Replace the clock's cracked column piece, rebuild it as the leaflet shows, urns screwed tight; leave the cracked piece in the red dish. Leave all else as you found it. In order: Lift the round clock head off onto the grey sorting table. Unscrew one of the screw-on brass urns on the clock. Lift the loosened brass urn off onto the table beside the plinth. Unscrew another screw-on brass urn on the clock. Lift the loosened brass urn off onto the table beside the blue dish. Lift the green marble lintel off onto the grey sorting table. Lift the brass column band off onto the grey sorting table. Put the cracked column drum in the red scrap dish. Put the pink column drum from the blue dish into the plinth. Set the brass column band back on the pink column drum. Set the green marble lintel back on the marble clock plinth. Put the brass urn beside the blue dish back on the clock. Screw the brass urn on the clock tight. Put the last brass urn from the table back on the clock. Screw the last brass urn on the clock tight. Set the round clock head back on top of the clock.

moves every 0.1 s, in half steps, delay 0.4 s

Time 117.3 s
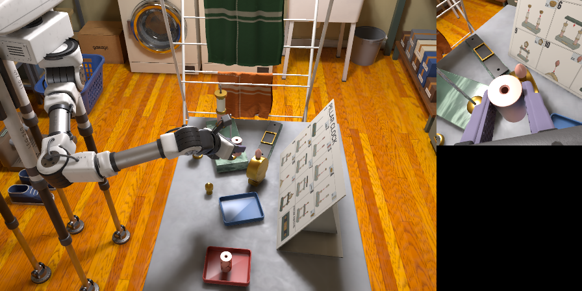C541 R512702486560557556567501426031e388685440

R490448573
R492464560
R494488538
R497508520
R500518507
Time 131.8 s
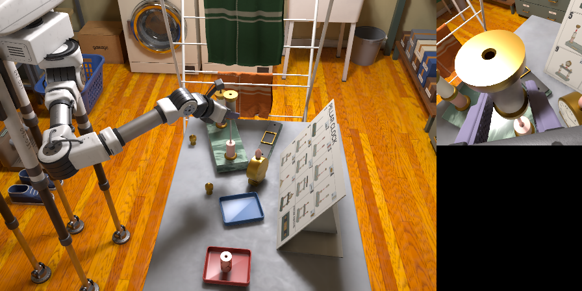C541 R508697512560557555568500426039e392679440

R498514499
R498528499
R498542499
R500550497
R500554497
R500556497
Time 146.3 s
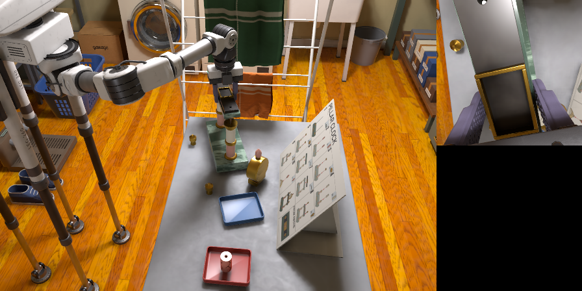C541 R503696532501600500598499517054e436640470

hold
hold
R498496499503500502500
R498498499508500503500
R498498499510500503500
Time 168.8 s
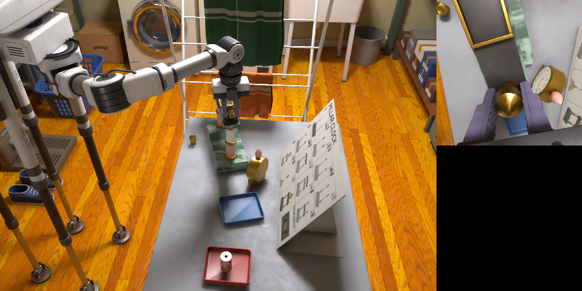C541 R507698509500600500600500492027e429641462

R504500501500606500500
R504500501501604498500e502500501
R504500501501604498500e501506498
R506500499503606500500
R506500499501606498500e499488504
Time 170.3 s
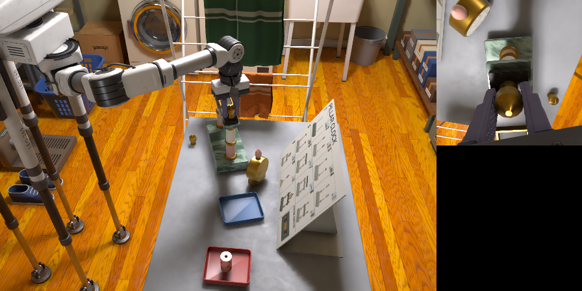C541 R507698510500600500401500486027e429637464

R501500496500562500500
hold
hold
R500500500500500500500
hold
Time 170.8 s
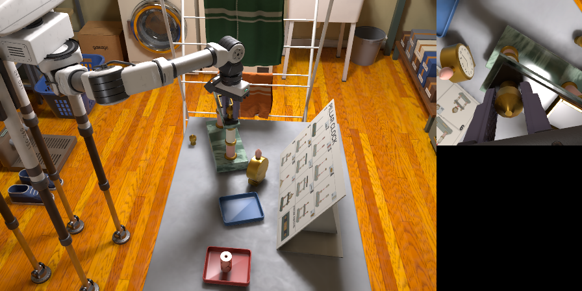C541 R507698510500600500429500570027e428637464

hold
R500500500500456500500
R500500500500412500500
R500500500500396500500
R500500500500396500500
R500500500501394498500
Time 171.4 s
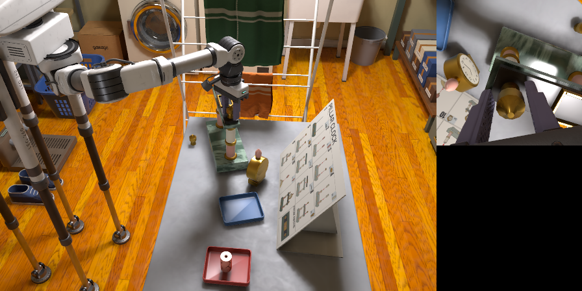C541 R507698509500600500429500571037e428637464

R500500500498394499500
R500500500498394499500
R500500500500394500500
R500500500500394500500
R501500498500394500500e505524496
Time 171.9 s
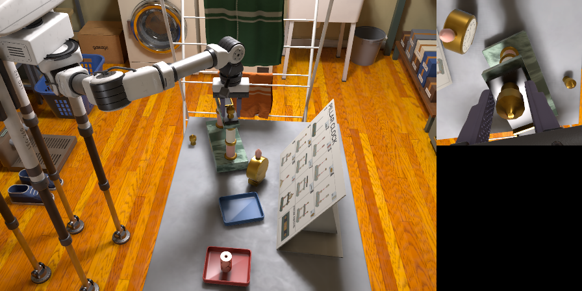C541 R507698509500600501402500482037e429643462

R500500500500394500500
R500502500500394500500
R500500500498394499500
R500500500500396500500
R500500500500396500500
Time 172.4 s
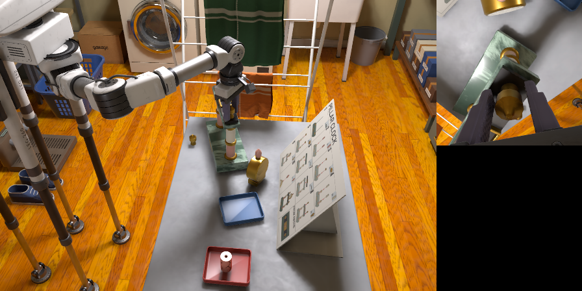C541 R507698509500600500460500408037e431649461

R498502499500394500500
R498500499500394500500
R500500500500394500500
R500500500500394500500
R500500500500394500500
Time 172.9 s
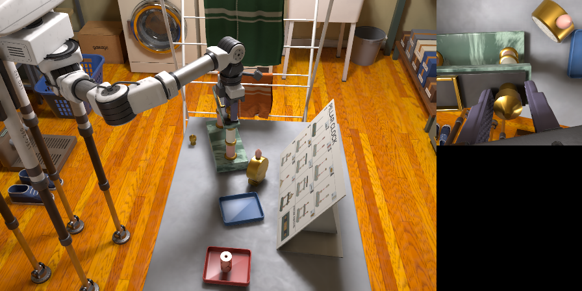C541 R507698509500600500554500416037e431652461

R500500500501394498500
R500500500501394498500e498494499
R501500498500394500500
R500500500498402499500
R500502500500438500500
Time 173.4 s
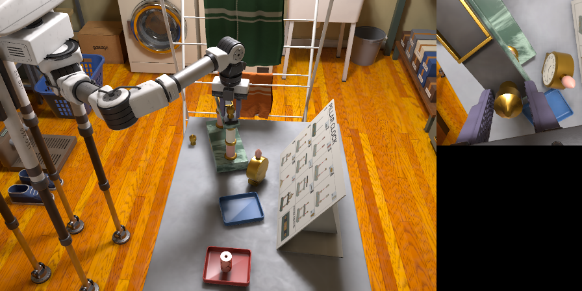C541 R507698509500600500600500498037e432655461

R500500500
hold
R500500500500500500463
R500500500
hold
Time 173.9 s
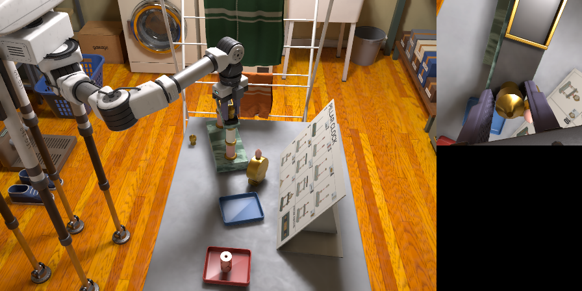C541 R507698509500600500573500568037e432655460

hold
hold
hold
R498500499500508500500
R498500499500544500500
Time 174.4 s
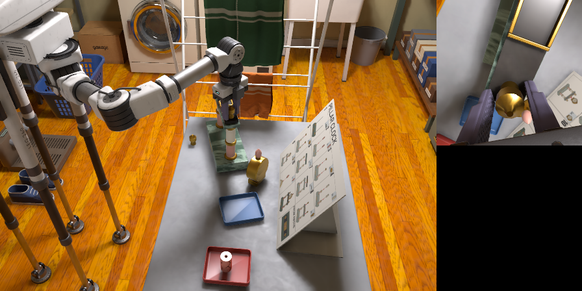C541 R507698510500600501573499568028e432655460

R498500499500582500500
R500500500500602500500
R500500500500606500500
R500500500500606500500
R500500500502606501500
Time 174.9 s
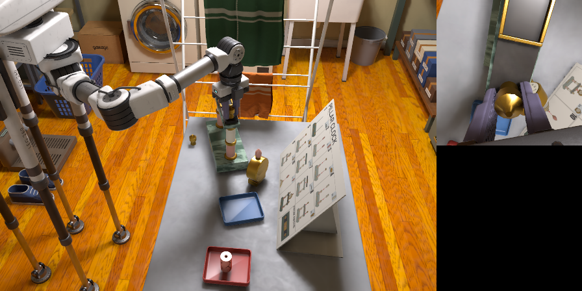C541 R507698510500600500590499543027e431654460

R500498500502606501500
R503498500502606501500
R503498500502606501500
R503498500502606501500
R503498500502606501500
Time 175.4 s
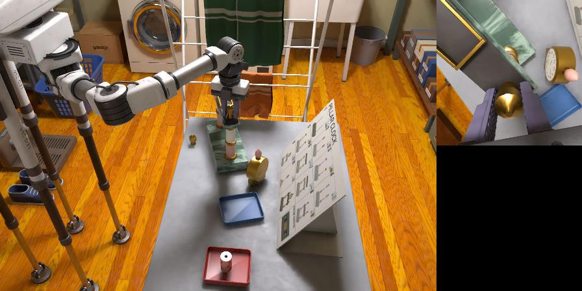C541 R507698509501600500586500448027e430650461

R503498500502606501500
R503498500502606501500
R504498498502606501500
R504498498503606500500
R504498498501606498500
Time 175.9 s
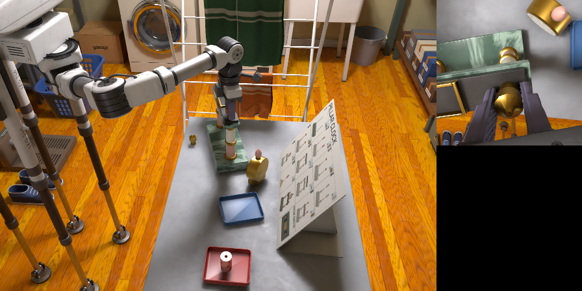C541 R506698510500600500505500400027e430645462

R504498498501606498500
R504498498501606498500e500500500
R504498498501608498500
R502498497501608498500
R502498497501606498500e500504497
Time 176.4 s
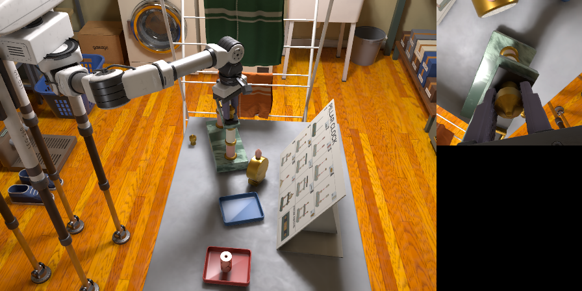C541 R506698510500600500420500440027e429639463

R502498497500606500500
R502498497500606500500e499496502
R501498496500598500510
R500498497500562500500
R500498497500524500500
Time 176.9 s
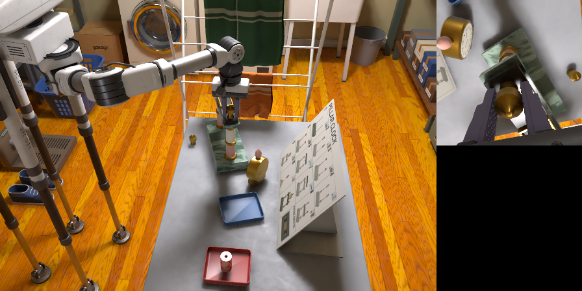C541 R507698510500600500406500534027e429639463

hold
hold
hold
hold
hold
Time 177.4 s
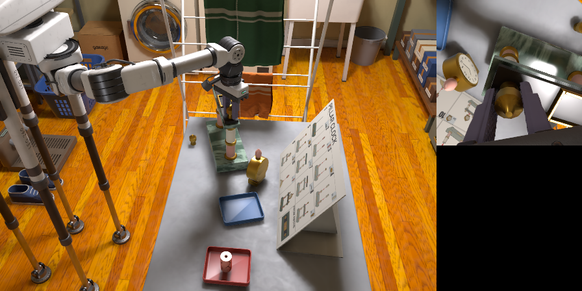C541 R507698509500600500432500574037e428637464

hold
R500500500500456500500
R500500500500410500500
R501500498500392500500
R500500500500392500500
R500500500500392500500
R500500500500392500500
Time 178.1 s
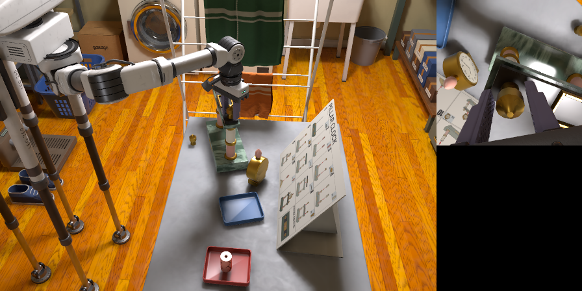C541 R507698509500600500418500557037e429639463

R500500500500392497500
R500500500500392497500
R498500499500392500500
R500500500500390500500
R500502500500390500500
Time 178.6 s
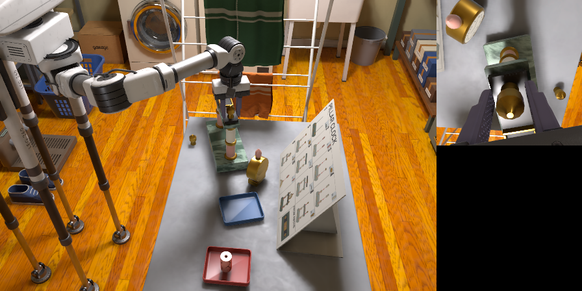C541 R507698509500600500408500461037e430644462

R500500500498392499500e508526499
R500500500498392499500
R500500500500392500500
R500500500500392500500
R500500500500392500500
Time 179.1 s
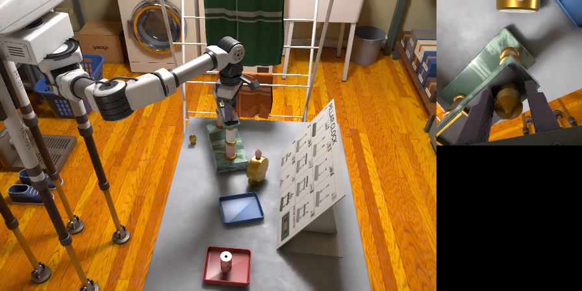C541 R507698509500600500484500401037e431650461

R500500500500392500500
R501502498500392500500
R500502500500392500500
R500500500500392500500
R500498500498390499500e500498500
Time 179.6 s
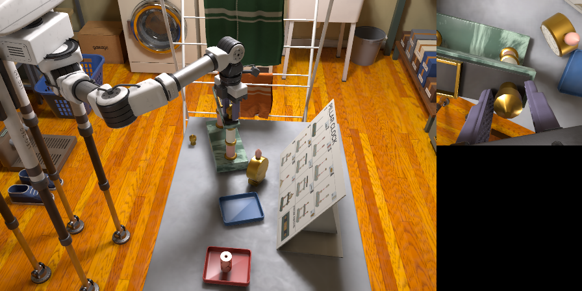C541 R507698510500600500575500434037e432654461

R500500500498390499500e497486500
R498500499500392500500
R498500499500392500500
R500500500500392500500
R500500500500398500500
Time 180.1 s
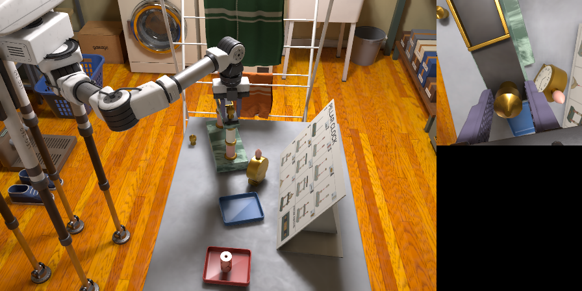C541 R507698510500600500596500528037e432654461

R500500500500436500500
hold
hold
R500500500500500500463
hold
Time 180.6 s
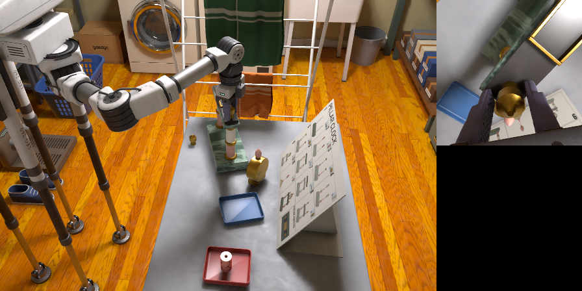C541 R507698509500600500533500594037e432656460

hold
hold
R500500497500508500500
R500500497500544500500
R500500497500586500500
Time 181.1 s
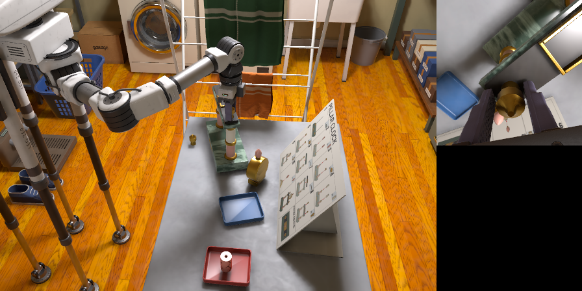C541 R507698510500600500529500596028e432656461

R500500497502606501500
R500500497502610501500
R500500497502610501500
R501500498500610500500
R501500498500610500500
